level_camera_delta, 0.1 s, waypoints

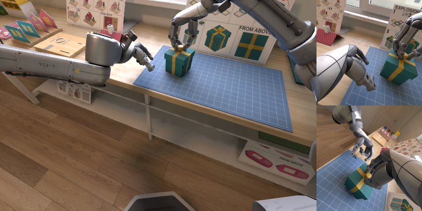R 85 285 521, -3 100 -2, -96 -2 29, 13, tips 16 35 134, 25 64 136, 6 65 136, -11 58 132. L -21 347 508, 70 70 10, 15 0 -99, 24, tips 15 -23 122, 17 -79 124, 7 -47 80, -11 -44 71. Base. Head -5 51. Camera 397, 0 78 63, 100 0 0

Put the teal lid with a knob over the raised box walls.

R500506500500500501487t496514495i499493498m500492497r500500500 L501501500499499501499t500500500i500499500m500500500r500500500 B500500500 E501500
